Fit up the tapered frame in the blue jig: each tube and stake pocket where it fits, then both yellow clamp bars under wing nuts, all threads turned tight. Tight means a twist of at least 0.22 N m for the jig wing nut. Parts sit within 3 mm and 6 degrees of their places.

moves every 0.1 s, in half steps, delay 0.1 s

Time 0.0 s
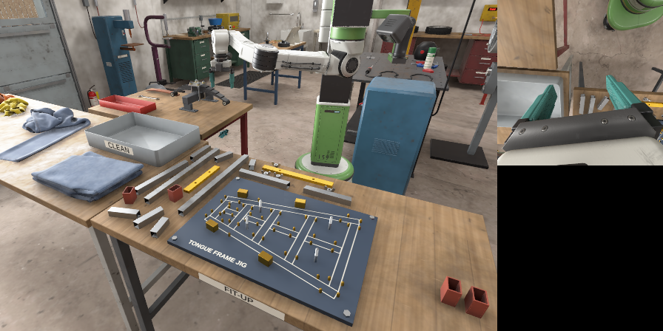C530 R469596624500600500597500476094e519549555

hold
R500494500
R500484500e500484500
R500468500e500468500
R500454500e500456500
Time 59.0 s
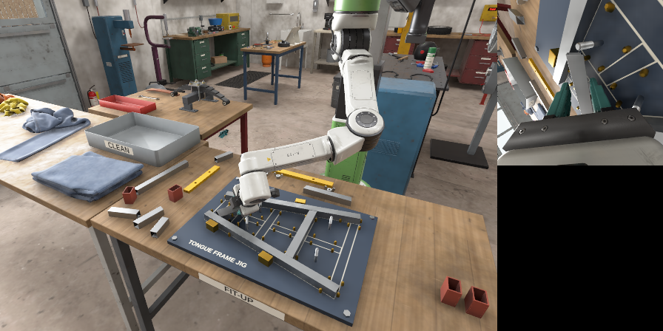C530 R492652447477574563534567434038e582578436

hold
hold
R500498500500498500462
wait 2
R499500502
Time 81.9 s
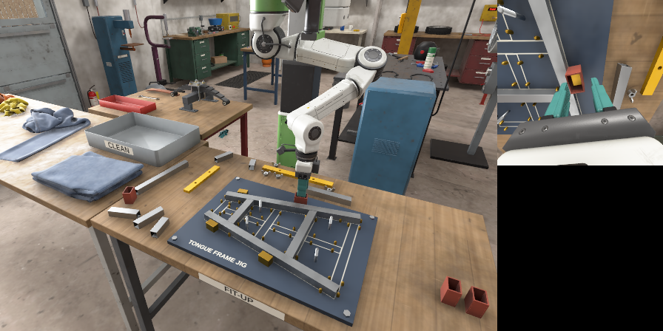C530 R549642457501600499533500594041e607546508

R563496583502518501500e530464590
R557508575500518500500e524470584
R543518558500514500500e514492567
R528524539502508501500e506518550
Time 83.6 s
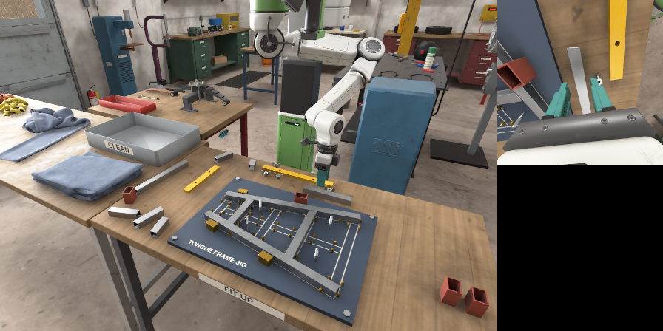C530 R571648473500600500548500587041e614543532

R512548489e493550504
R505538497e492558521
R502522501e494540519
R500508500e497518510
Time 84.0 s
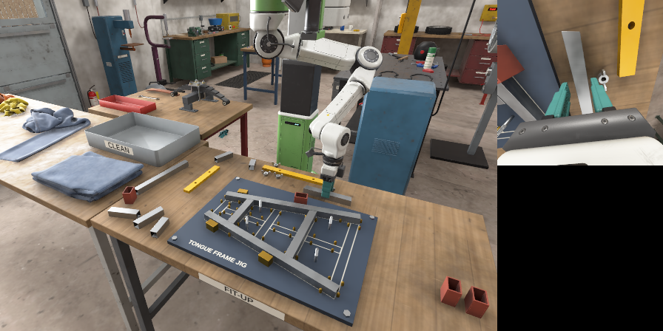C530 R575657470500600500549500587041e612552532

R500502500e499506504
Re500500500
hold
hold
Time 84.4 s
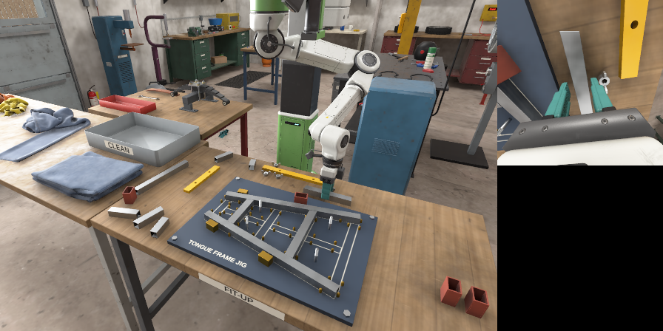C530 R575658470500600500549500587041e612554533

R500500500500500500460
hold
hold
hold
hold
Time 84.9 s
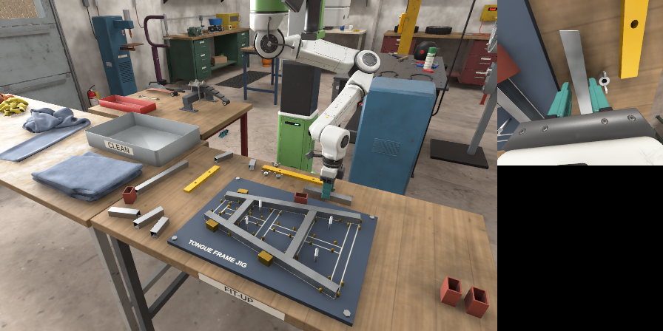C530 R575658470500600500548500587030e612554533

R498498499
hold
hold
R500492500
R500480500
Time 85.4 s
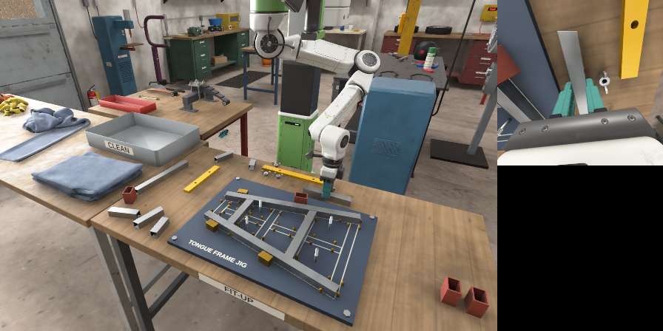C530 R575658470500600500549500587025e612554533

R498458499500498500500
R495432496500496500500
R486416490500488500500
R469420478500476500500e503470488
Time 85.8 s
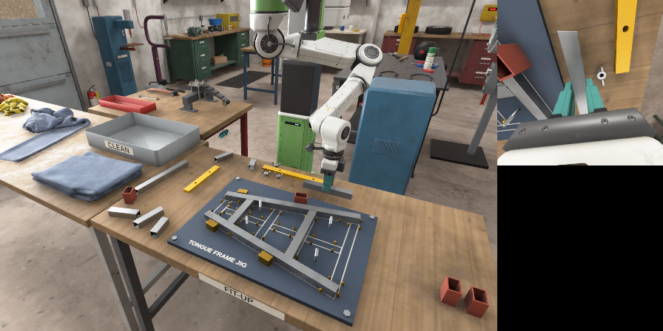C530 R574648469500600500547500589025e613549533

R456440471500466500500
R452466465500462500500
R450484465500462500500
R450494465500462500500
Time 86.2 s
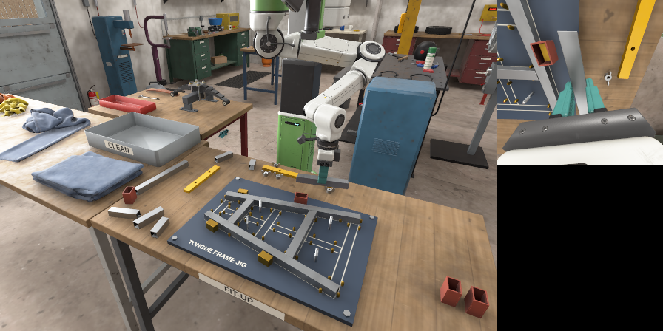C530 R567638464500600500527500596025e613546528

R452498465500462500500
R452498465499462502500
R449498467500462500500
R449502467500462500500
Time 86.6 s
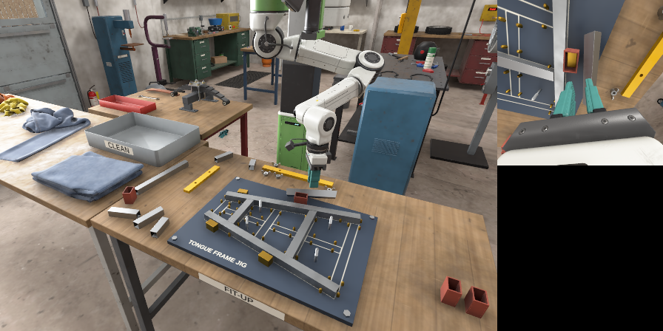C530 R555637456500600500497500600018e609552519

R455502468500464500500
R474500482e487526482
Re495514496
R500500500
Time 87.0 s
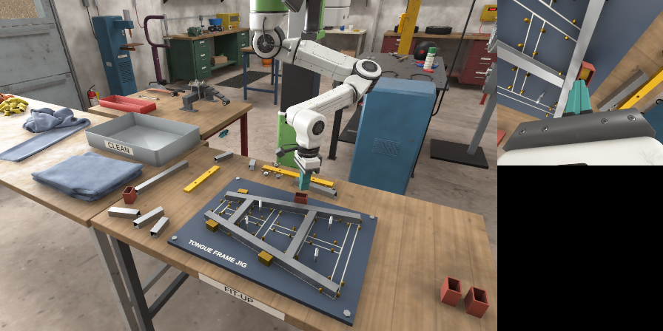C530 R548638451500600500477500597000e605559511

hold
R499500502500500500540
R502500507500504500540
R504500514500508500540
R506500529500518500540
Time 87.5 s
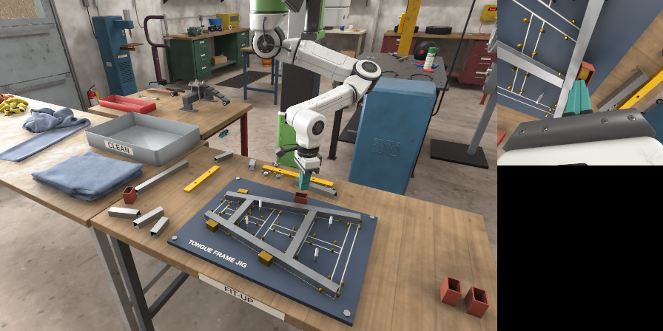C530 R548638451500600500478500598001e605559512

R509500542500526500540
R513502554500532500540
R514502560500536500540
R515502563500538500533
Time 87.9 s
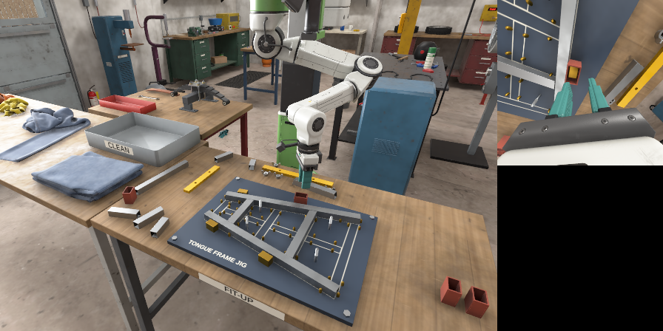C530 R550638459500600500495500600037e608556518

R513502562500538500500
R514502560500538500500e514478546
R514502560502538501500e513478548
R516502561502536501500
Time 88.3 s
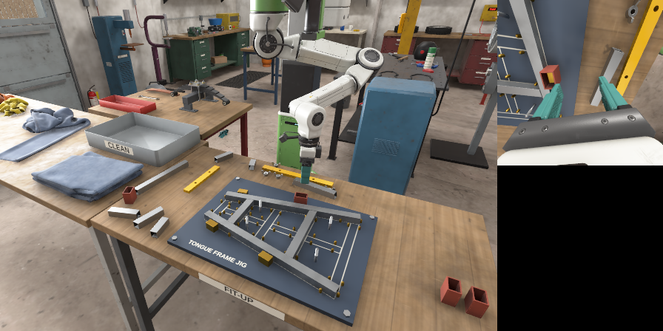C530 R553638472500600500522500598070e612551527

R515504563500536500500
R514504560500536500500
R512506553500534500500e509428498
R511506541500526500500e505416470
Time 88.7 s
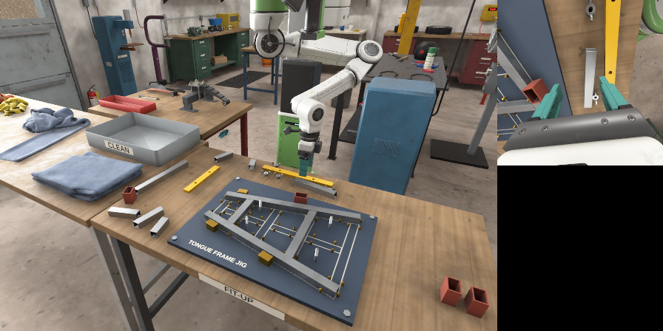C530 R555639483500600500544500590070e614545537

R510506530502520501500e501434467
R505506518502512501500e500474485
R502504509
R501502504
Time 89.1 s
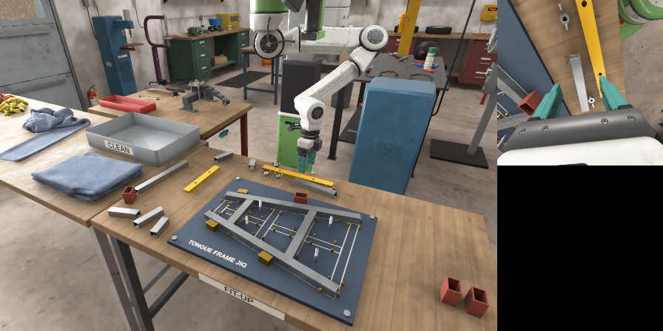C530 R557641491500600500560500580070e614533532

R501500502500500500500
R500500500
hold
hold
hold
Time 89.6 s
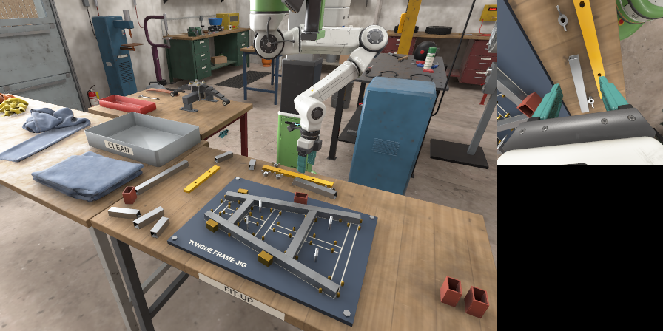C530 R557641492500600500560500580070e614533532

R506502493500500500470e501508504
R512506487e501512511
R527516472e502528521
R536526461e500548527
R533540466e496572534
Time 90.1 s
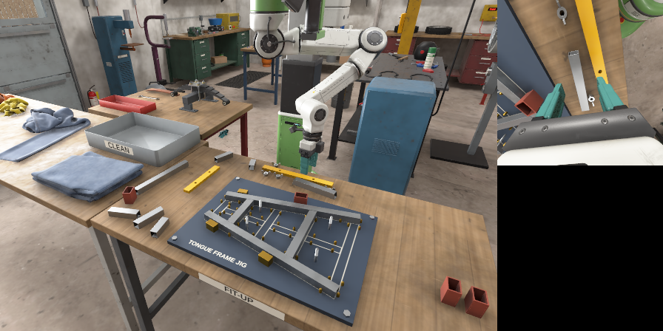C530 R559642490500600500561500580062e614536534

R521548477e491584537
R509548490498500499500e487582536
R503542497e489558522
R500534500e492534506
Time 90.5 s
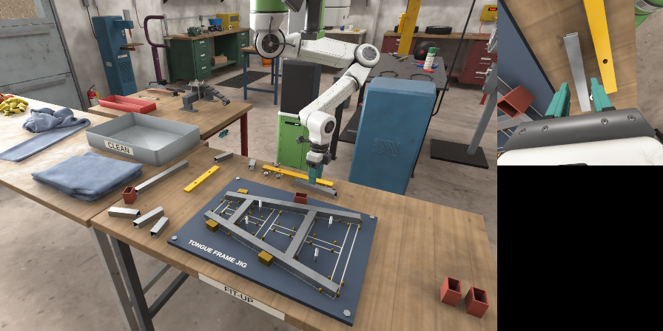C530 R565652483500600500561500580040e613551541

R500528500e494522500
R500518500
hold
hold
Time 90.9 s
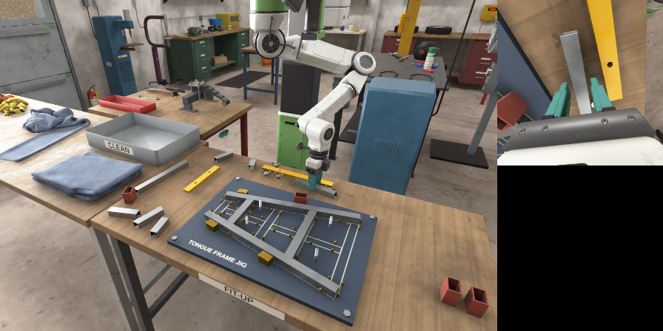C530 R565658483500600500561500580040e612557542

R500500500
hold
hold
hold
R500500500500500500460
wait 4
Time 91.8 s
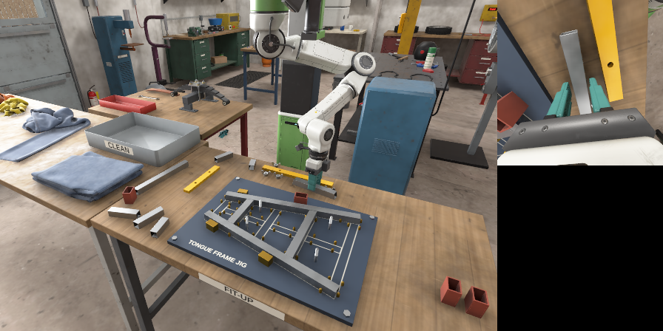C530 R565658483500600500561500580032e611557542

hold
R500496500
R500486500
R500472500
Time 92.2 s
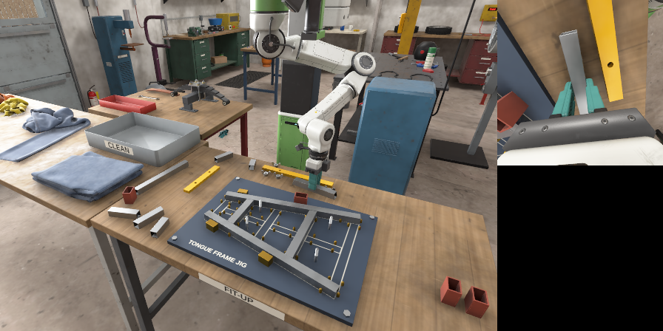C530 R565658483500600500561500580025e612557542

R500446500
R498426499495498503500
R497436495485496508500e506468552
R496460493475496516500
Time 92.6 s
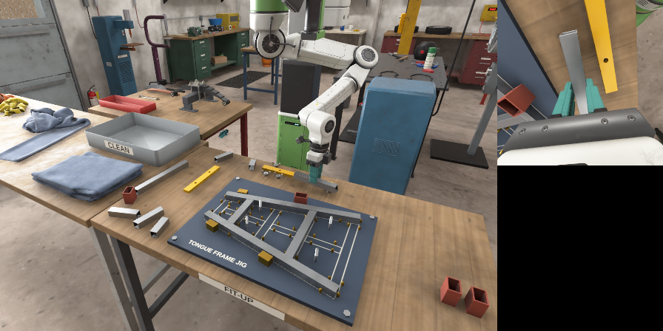C530 R565650483500600499561501580025e613550543

R495474490470496518500
R495476488467494520500
R494478486470494518500
R496480486470494518500
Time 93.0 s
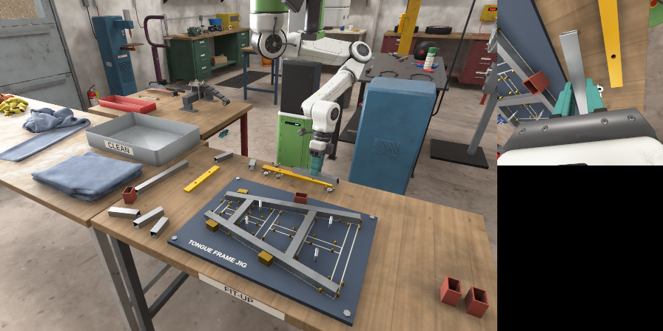C530 R564641481488597479556524579025e611550561

R495488482470496518500
R495496482470496518500
R495504482472496519500
R495508488474496519500
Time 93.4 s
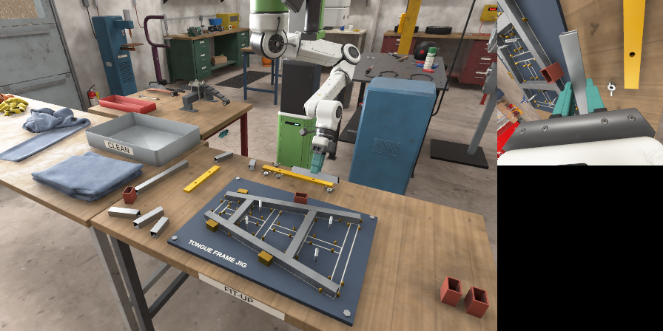C530 R563639478478589460550545574025e606555575

R496510491474496519500
R496510493474496519500
R496510493474496519500
R498512493474496517500e476526524
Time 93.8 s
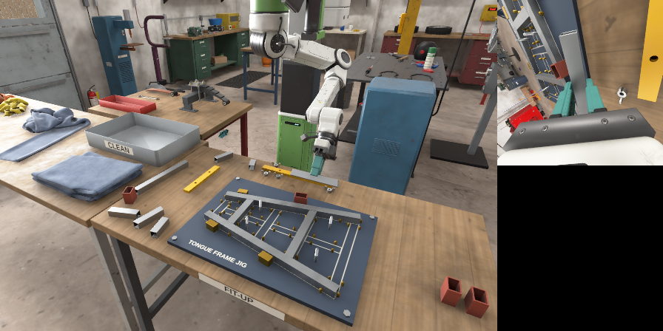C530 R562641475467574442538567563025e601560584

R497526495480496513500e479532515
R499542498485498510500e485532500
R498548499e490530493
R500544500e490530493
